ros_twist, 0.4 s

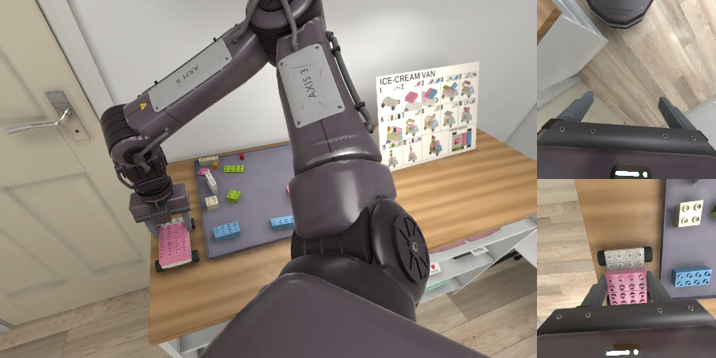R 456 -283 51, 0 0 -100, -71 -71 0, 62. L 504 90 140, 0 0 -100, 0 100 0, 110. Base. Head -63 43. Camera 93 -75 546, 33 -65 -68, -89 -45 0

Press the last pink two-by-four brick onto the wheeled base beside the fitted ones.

right_twist: {linear: {x: 0.000, y: 0.000, z: 0.000}, angular: {x: 0.00, y: 0.00, z: 0.00}}
right_gripper: {position: 0.053}
left_twist: {linear: {x: 0.000, y: 0.000, z: 0.000}, angular: {x: 0.00, y: 0.00, z: 0.00}}
left_gripper: {position: 0.110}
cmd_vel: {linear: {x: 0.000, y: 0.000}, angular: {z: 0.000}}
head: {pan: 0.00, tilt: 0.00}
